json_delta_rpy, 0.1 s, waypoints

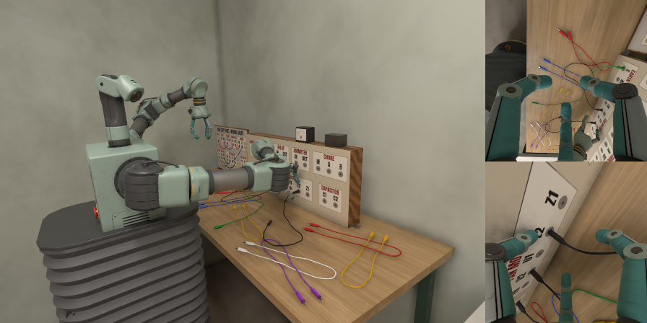R 667 -20 918, 54 -3 -84, -84 5 -54, 92, tips 0 -53 146, 47 28 147, -47 27 147. L 443 344 1150, 6 5 -100, 74 66 7, 48, tips 0 31 146, 28 -16 146, -28 -16 146. Base. Camera -70 -883 1330, 49 84 -24, 85 -52 -6

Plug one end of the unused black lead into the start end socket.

{"right": {"position": {"x": -43.8, "y": -1.3, "z": 27.9}, "rotation": {"roll": 0.2, "pitch": 3.8, "yaw": -4.7}, "grip": 0.73, "thumb": {"thumb_x": 0.0, "thumb_y": -13.8, "thumb_z": -1.2}, "index": {"index_x": 0.5, "index_y": 0.2, "index_z": -0.2}, "middle": {"middle_x": -0.8, "middle_y": 0.3, "middle_z": -0.2}}, "left": {"position": {"x": 1.6, "y": -6.1, "z": -3.8}, "rotation": {"roll": 0.1, "pitch": 0.0, "yaw": 0.0}, "grip": 0.19, "thumb": {"thumb_x": 0.0, "thumb_y": -11.6, "thumb_z": 0.0}, "index": {"index_x": -10.0, "index_y": 6.0, "index_z": 0.0}, "middle": {"middle_x": 10.0, "middle_y": 6.0, "middle_z": 0.0}}, "base": {"forward": 0.2, "left": 0.2, "turn_left": 0.0}}
